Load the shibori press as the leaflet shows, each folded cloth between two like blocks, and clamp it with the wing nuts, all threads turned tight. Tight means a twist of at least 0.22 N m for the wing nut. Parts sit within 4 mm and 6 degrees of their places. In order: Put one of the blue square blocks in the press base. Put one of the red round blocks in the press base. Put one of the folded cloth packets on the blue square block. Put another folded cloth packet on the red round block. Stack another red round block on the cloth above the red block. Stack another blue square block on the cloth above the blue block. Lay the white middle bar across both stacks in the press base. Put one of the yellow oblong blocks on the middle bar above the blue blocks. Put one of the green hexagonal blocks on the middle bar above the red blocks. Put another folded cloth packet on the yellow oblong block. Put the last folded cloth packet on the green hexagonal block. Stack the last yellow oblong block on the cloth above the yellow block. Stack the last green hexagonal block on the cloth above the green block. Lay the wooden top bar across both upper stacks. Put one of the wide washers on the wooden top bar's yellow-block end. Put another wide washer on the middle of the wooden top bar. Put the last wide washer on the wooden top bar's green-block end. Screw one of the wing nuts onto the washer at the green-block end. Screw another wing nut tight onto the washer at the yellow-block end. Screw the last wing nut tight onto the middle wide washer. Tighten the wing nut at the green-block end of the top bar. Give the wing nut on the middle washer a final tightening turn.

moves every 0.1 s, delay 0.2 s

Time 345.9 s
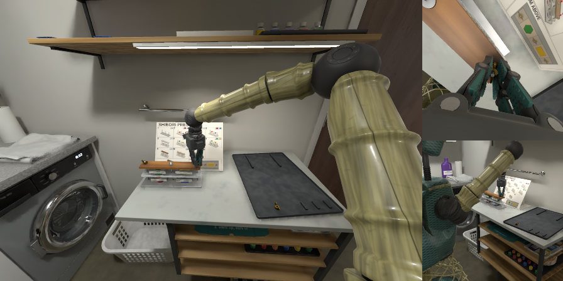C525 R483601403501600501584499554012e575499340

hold
R499500500500516500500e495495497
R499500500500532500500
R499500500500539500500
R499500500500540500500e482485488
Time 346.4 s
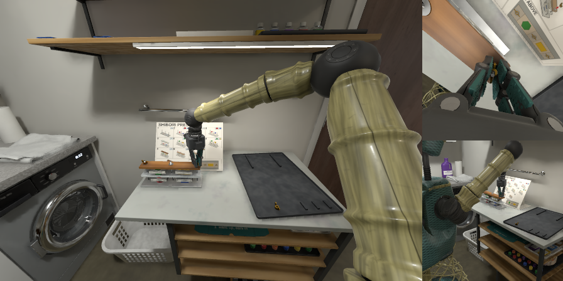C525 R483601403501600501594499534012e572497339

R499500500500540500500
R499500500500540499500e479485488
R499500500500540499500
R499500500499540500500
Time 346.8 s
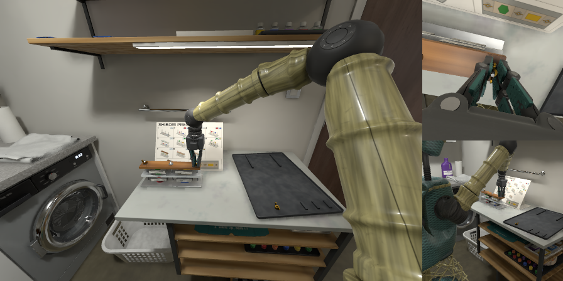C525 R483601403501600500597499476012e565490334

R499500500500540500500e476487487
R499501500500540499500
R500500500500491500500
R500500501
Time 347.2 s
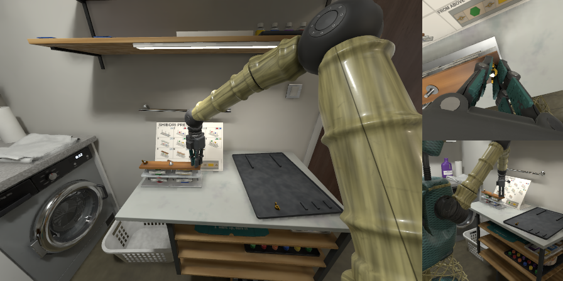C525 R483601403501600500570499428015e555484328

hold
hold
hold
hold
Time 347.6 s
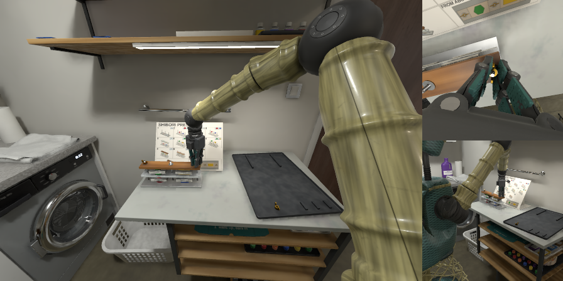C525 R483601403501600500584499445012e559486330

R499500500500503500500
R499500500500504500500
R499500500500503500500
hold
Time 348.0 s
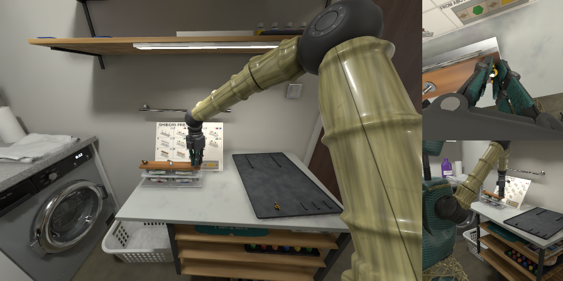C525 R483601403501600500582499442012e558486330

hold
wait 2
R500500500500502500500
R500500500500504500500
hold
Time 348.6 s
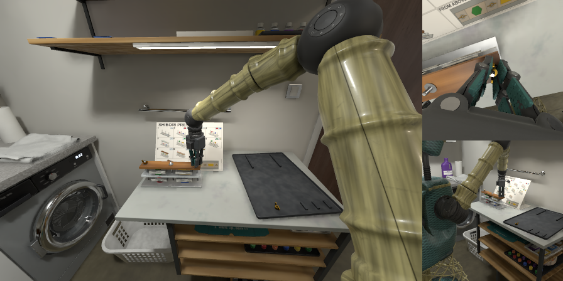C525 R483601403501600500581499441012e557485329

R499500500500502500500
hold
hold
R499500500500503500500
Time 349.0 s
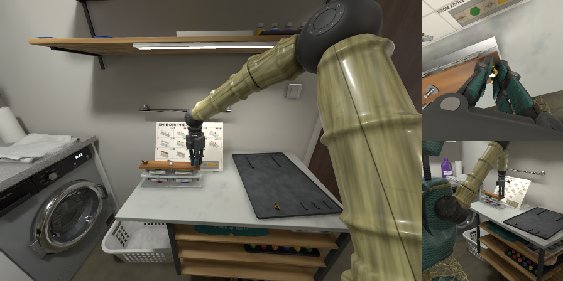C525 R483601403501600500579499439012e557485329

R500500500500505500500e501501501
Re502501501
hold
hold
hold
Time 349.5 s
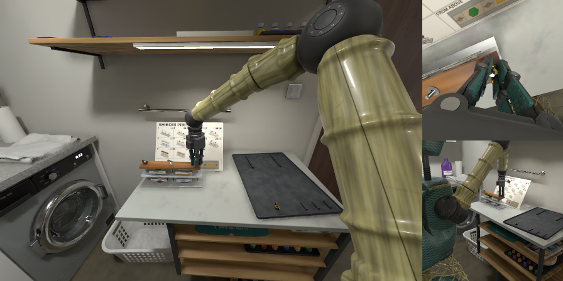C525 R483601403501600500577499436012e557485329

R499500500500501500518
hold
hold
hold
hold
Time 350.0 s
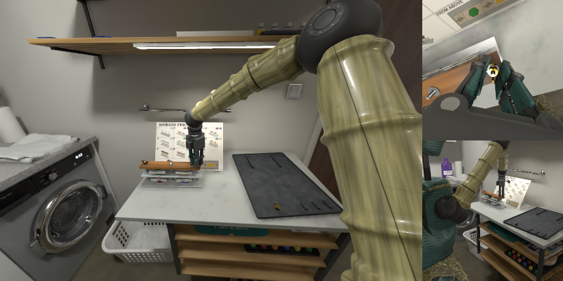C525 R483601403501600500577499436030e557485329

hold
R501488500
R504476498
R515473493
R528481486500497500496
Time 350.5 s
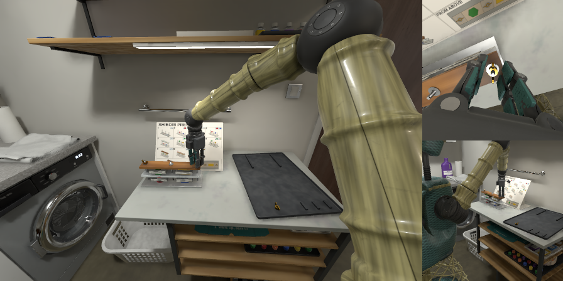C525 R483598403501600500576499435030e558483327

R542493481500491500500e544492484
R551504477500484500500
R555510476500477500500
R554512475500471500500e562509488
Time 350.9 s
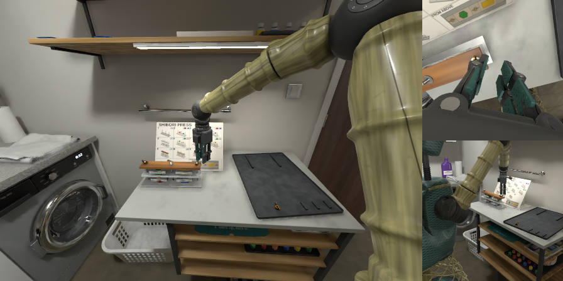C525 R497592397501600500582500443026e576480320

R553513475499468500500e565515489
R552513477499468500500e564518487
R552513477500468499500e563521485
R551512476500467499500e563524482
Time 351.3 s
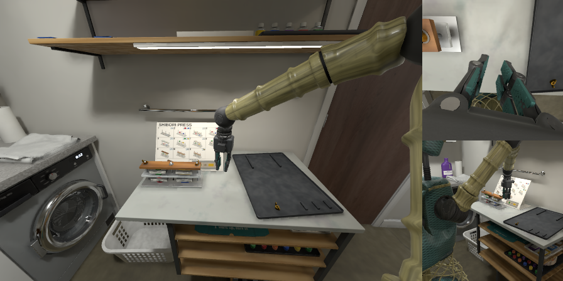C525 R521597386500600500598500482026e603485314

R552512476500468500500e562527479
R553514477500468499500e562532476
R553514476500468499500
R554514476500470499500
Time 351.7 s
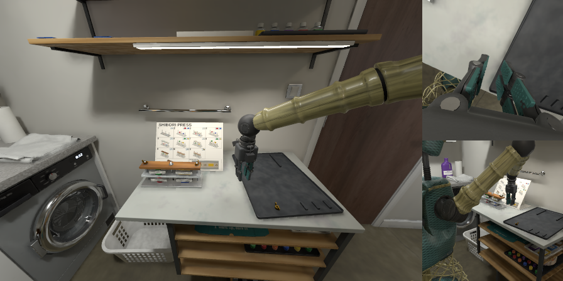C525 R543603376499600501596501530026e631497305

R551516477500476499500e554541468
R547519479500483499500e548542470
R534520486499490499500
R519518492499496499500
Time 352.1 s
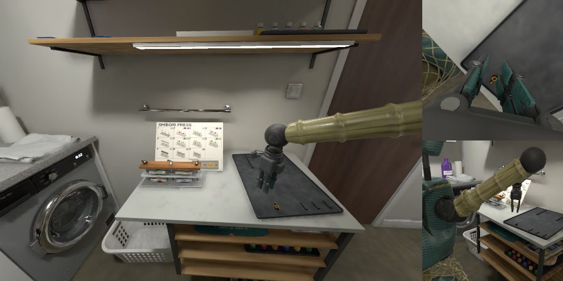C525 R565609366499600501576500565026e655515291

R507511497
hold
hold
hold
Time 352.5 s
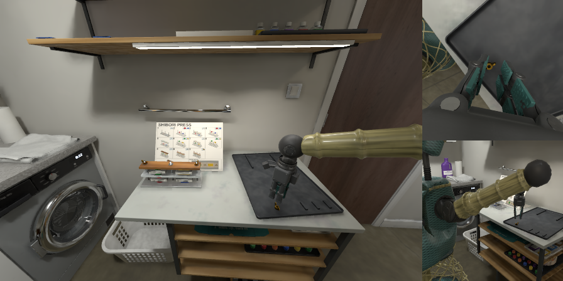C525 R573616363499600500572500569026e660520288

R500500500
hold
R500501497500505500500
R502505494500515500500e500498496
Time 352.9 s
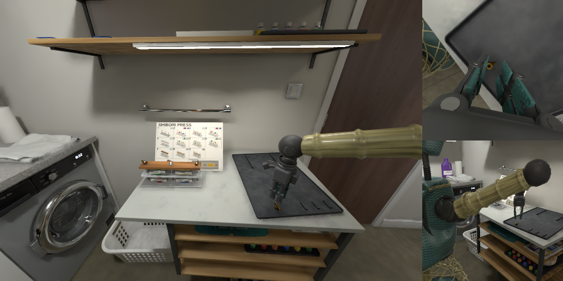C525 R573616363500600500572500569026e659520289

R502508493500523499500e499494496
R501508494500527499500e495491498
R500508496500528499500e492488500
R500509498500529499500e490487503
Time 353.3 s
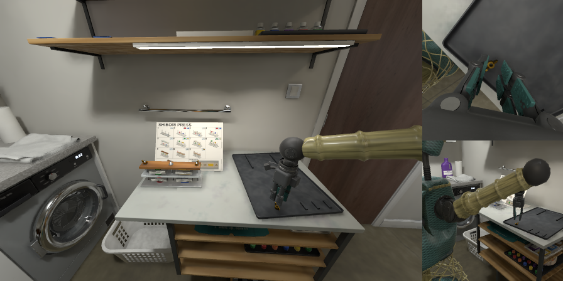C525 R574618361500600500587500549026e658517287

R500511499500524500500
R500515500500516500500
R500516500500508500500
R500514500
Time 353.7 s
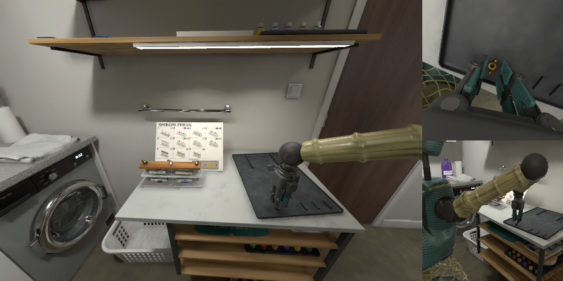C525 R574623360501600500599499513026e655513289

R499509499
hold
hold
hold
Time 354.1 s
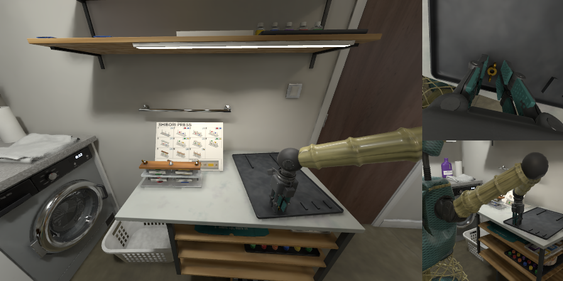C525 R574628360501600500600499509026e653513291

R500500500500500500481
hold
hold
hold
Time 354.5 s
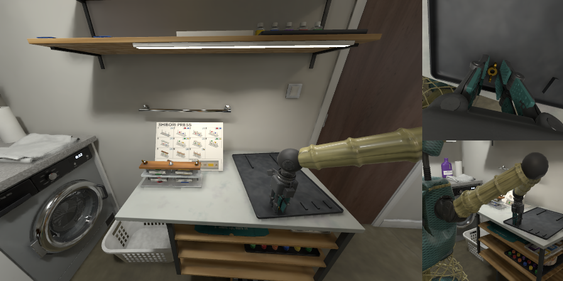C525 R574628360501600500600499509012e654513291

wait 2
R499486500e502499495
R496473501e501494490
R483465505500499500500e489485499
R466465510499497499500e475476514
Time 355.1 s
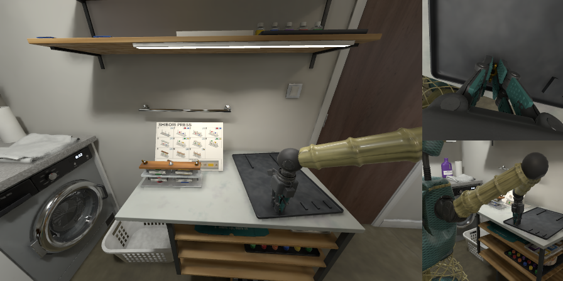C525 R574625360501600500600499509012e654512289

R451471515499491500500e465475528
R443479518500485501500e459478536
R440485519500479501500e459485540
R438487519500473501500e460492541
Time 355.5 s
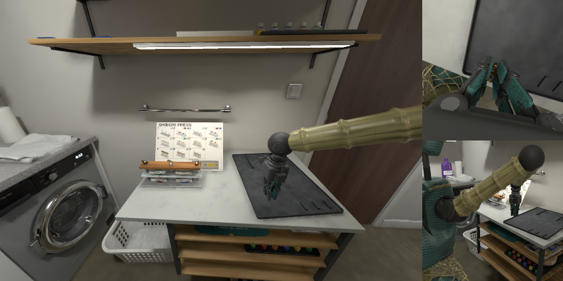C525 R558611365502600500598498518012e640502299

R438487519500469501500e461496539
R439487519501467501500e461499538
R439487520501466502500e461501537
R439487520500466502500e460503536
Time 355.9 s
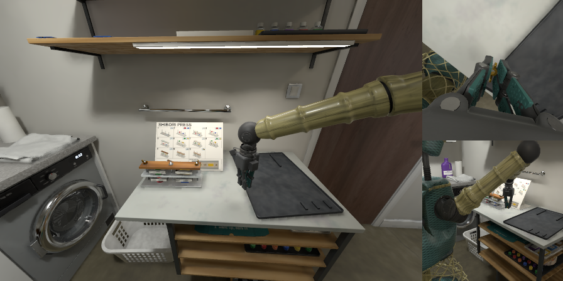C525 R531605373502600500583498556012e621498317

R439487520500466501500e459506534
R439487520501466501500e458508533
R438487520501466501500e457509532
R439487520500466501500e456511530
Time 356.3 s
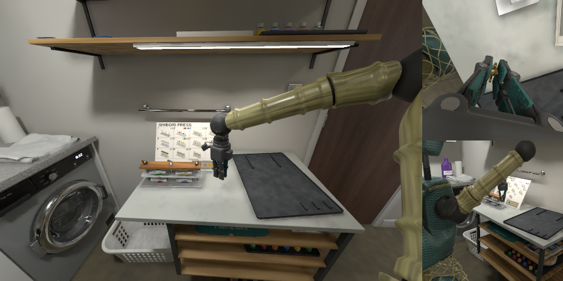C525 R505599382501600500545499589012e602500332

R439487520500466501500e454513528
R439487520501467501500e453514526
R439487520501469501500e451514523
R439488520501474501500e448513520
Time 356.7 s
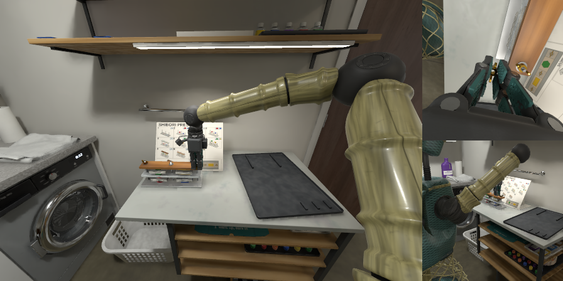C525 R478593390501600500497500600012e581505344

R440491519501481501500e447513517
R445495518501487501500e449513513
R460503514501493501500e461512510
R476509509501497501500
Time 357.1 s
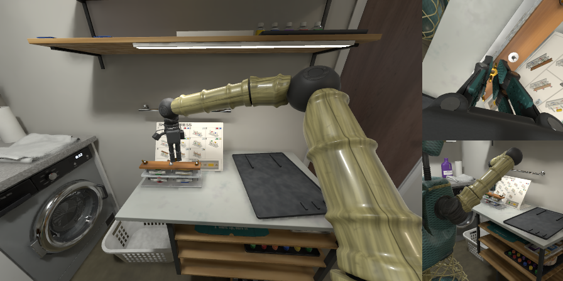C525 R452589398500600500463500593012e558511352

R490508505
hold
hold
hold
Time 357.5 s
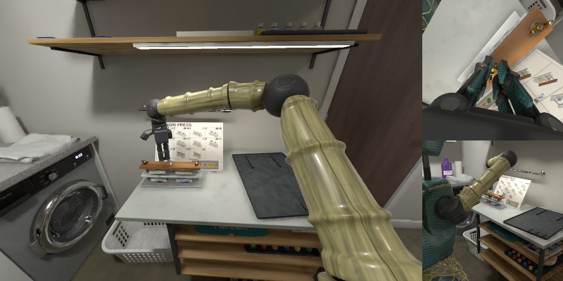C525 R443591401499600501458499591012e552514353

R500500500
hold
R500500500
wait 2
R507502503
R514504506
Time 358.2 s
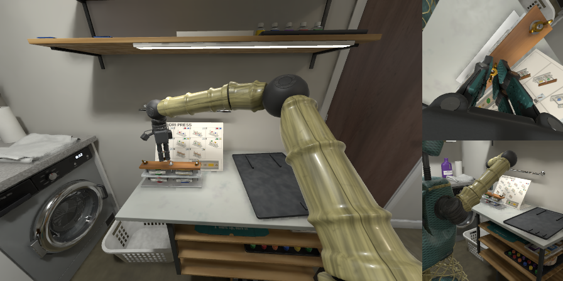C525 R443592401499600501459499591012e552514353

R516505507
R513506506
R506508503
R501509500
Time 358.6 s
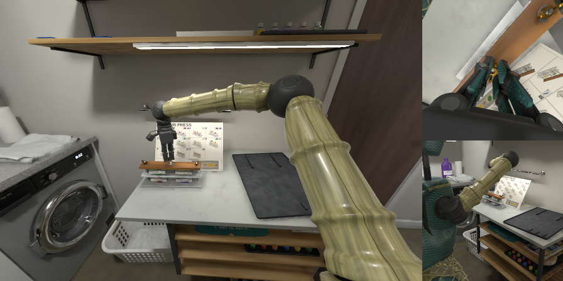C525 R449594404499600501458499591012e556514354

R500507499
hold
hold
hold
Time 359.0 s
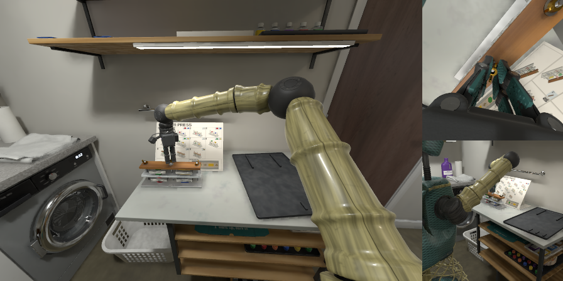C525 R449597404499600501458499591012e557515354

R500503500
R500506500
R500507500e500505503
R500505500e500505503
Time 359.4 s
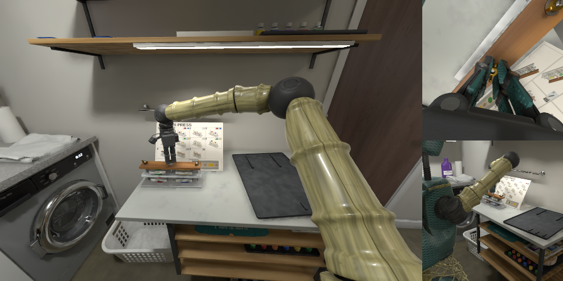C525 R449598404499600501458499591012e557516355

hold
hold
hold
R500501500500523500500
R500502500500546500500e490484490
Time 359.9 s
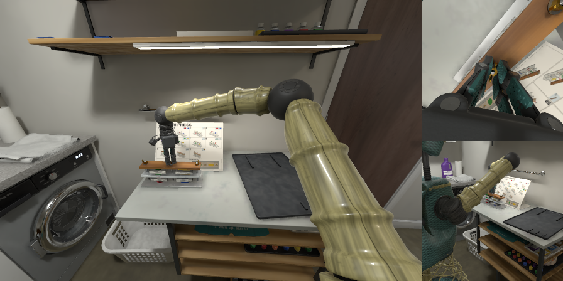C525 R449599404499600501459499591012e557517355

R500502500499554499500
R500502500499555499500e484480487
R500502500500555499500
R500502500500555499500e482480484
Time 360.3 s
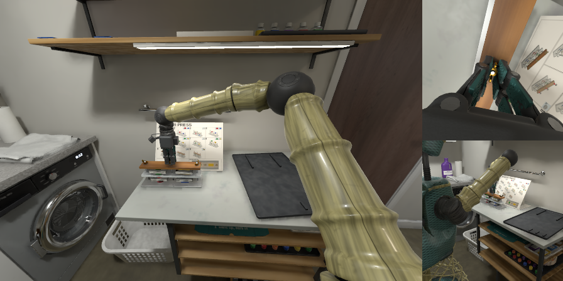C525 R449599404499600501520500598012e552509350

R500502500499555499500
R500502500499556499500e478481483
R500502500499555499500
R500502500500555499500e475482481
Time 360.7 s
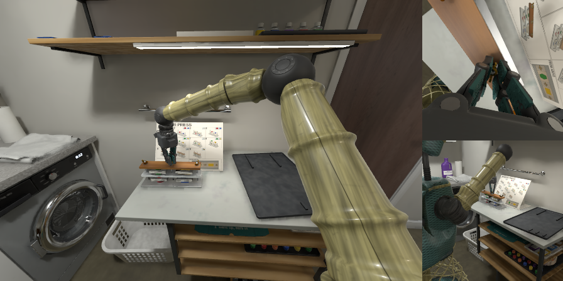C525 R449599404500600500586500552012e544500343

R500503500500555498500
R500503500499555499500
R500503500499555499500e472486480
R500503500500555499500
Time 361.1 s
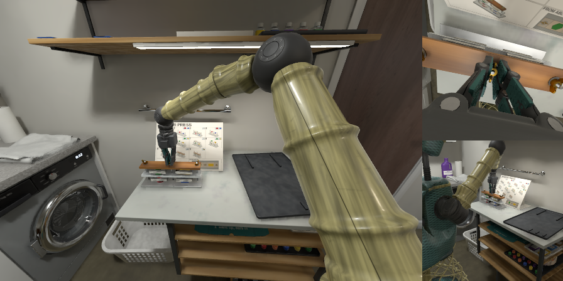C525 R449599404500600500596500473012e534492334

R500503500500555498500e469489479
R500503500499555498500
R500503500499555499500
R500503500500554499500e466494477
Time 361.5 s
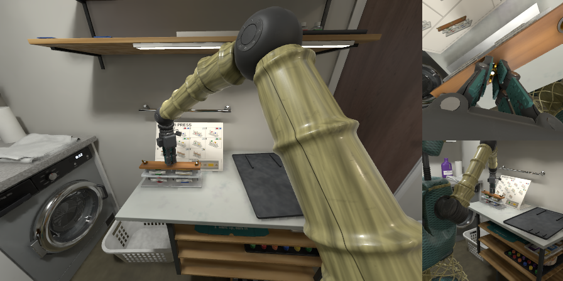C525 R449599404500600499546499411012e522488326

R500503500500550499500
R500503500500548499500e472499482
R500503500500546499500e483500490
R500503500500545499500e490501495
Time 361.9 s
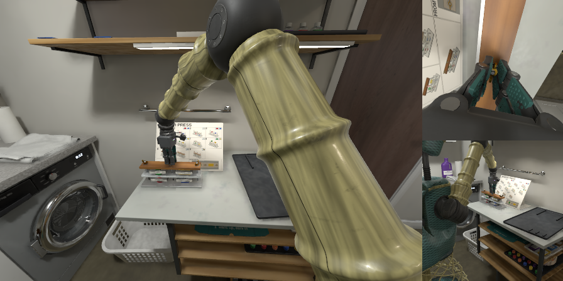C525 R449599404499600499470499405012e510486316

R500503500499534499500e492501497
R500503500499516499500
R500503500500504499500
hold
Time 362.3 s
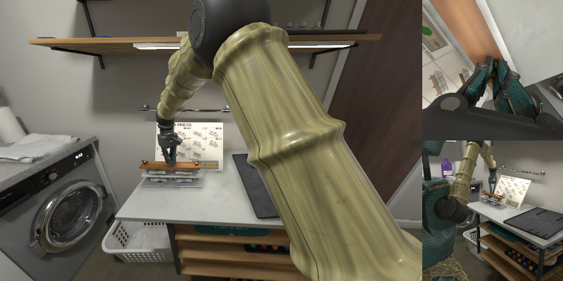C525 R449599404499600499423499436012e507485315

hold
hold
R500500500500500500500
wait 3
R500502500500497500534
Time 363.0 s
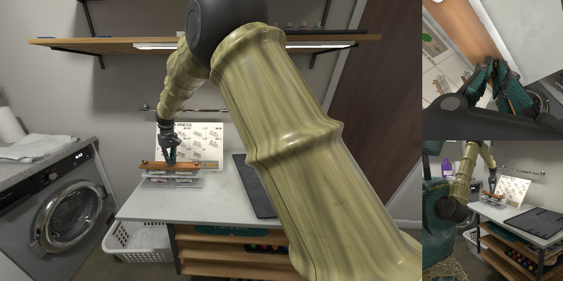C525 R449599404499600499422499437012e506485314

R500503500500491500500
R500503500500472500500
R500500500500453500500e529502520
R500499500500443500500
